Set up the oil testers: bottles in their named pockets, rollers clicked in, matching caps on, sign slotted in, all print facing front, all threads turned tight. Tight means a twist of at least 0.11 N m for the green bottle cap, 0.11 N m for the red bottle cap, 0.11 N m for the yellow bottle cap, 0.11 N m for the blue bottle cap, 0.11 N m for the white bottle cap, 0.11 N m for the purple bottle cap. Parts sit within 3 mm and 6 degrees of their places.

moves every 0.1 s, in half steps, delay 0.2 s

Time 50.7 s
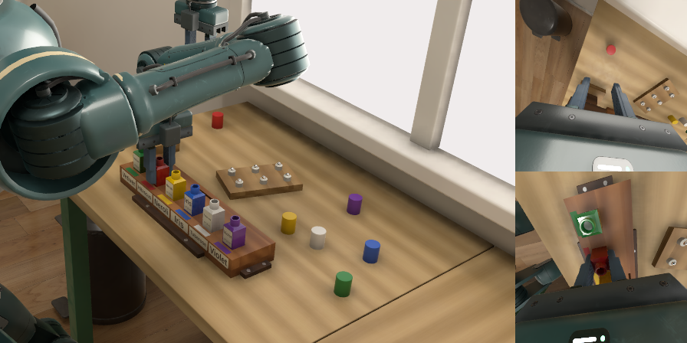C530 R465666529501600500578499563025e510582476 L477638604499600501578501438040e403580595

R500506500500500500500
hold
hold
hold
hold
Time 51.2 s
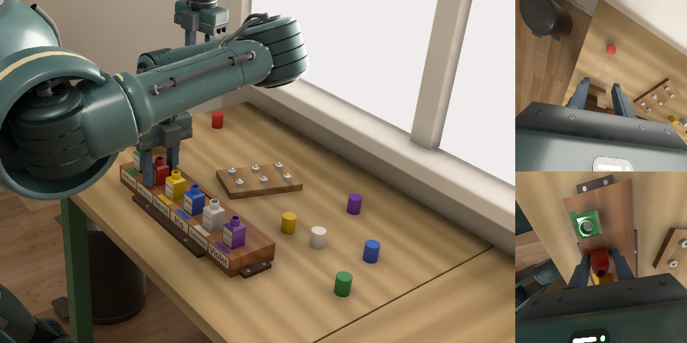C530 R465666529501600499578500563040e510582477 L477639604499600501578501438040e403580595

R500478500
R502454501
R514430508
R530424517502500501491
R556446536
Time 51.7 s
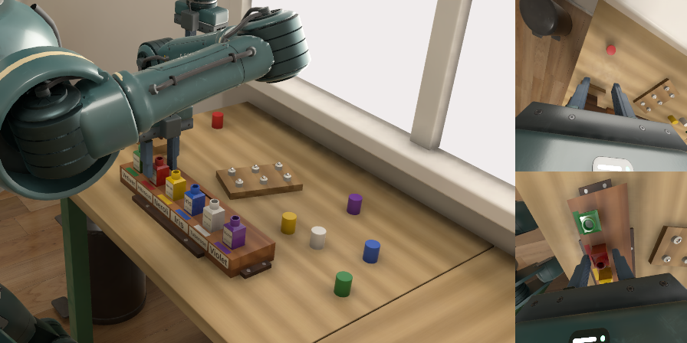C530 R465660529501600500578500563040e510580475 L477638604499600501578501438040e403580595

R580478551e502498496
R587518556e500520509
R587542556
R583558550
R578558547
